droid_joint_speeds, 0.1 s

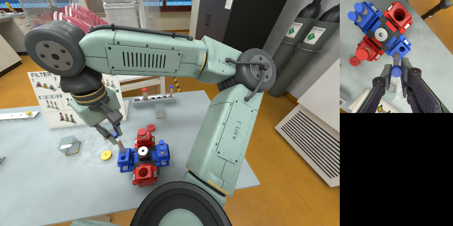R joints 24 114 -56 128 130 -99 50, 410 228 235, 0 0 -100, -90 43 0, 16. Torso joints 618. Base. Head 11 46. Camera 235 16 549, 68 14 -72, 20 -98 0

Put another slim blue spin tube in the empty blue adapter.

[0.00, -0.11, -0.18, 0.20, -0.18, 0.15, 0.06, 1.00, 0.000, 0.000, 0.000, 0.00, 0.00, 0.00]
